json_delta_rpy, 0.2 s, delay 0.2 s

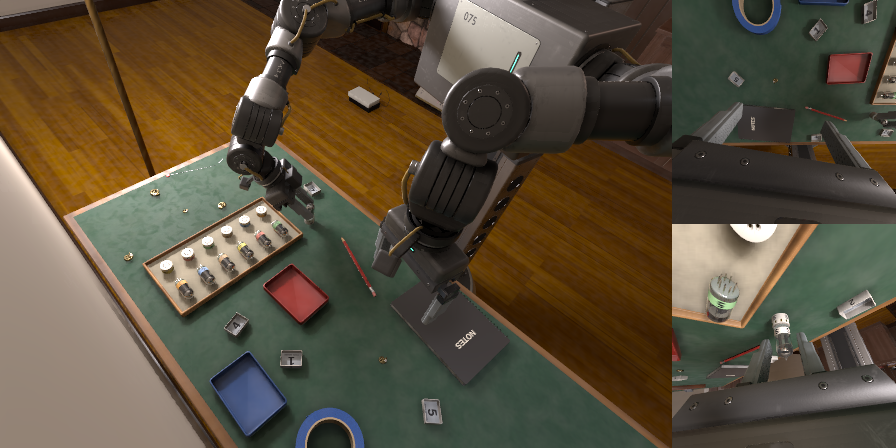R 514 -35 849, -55 32 -77, -50 -87 0, 36. L 548 317 1050, 0 0 -100, 0 -100 0, 110. Camera 828 490 1521, -40 -51 -76, -85 51 10

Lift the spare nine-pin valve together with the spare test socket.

{"right": {"position": {"x": 0.1, "y": 0.2, "z": -0.4}, "grip": 0.11}}
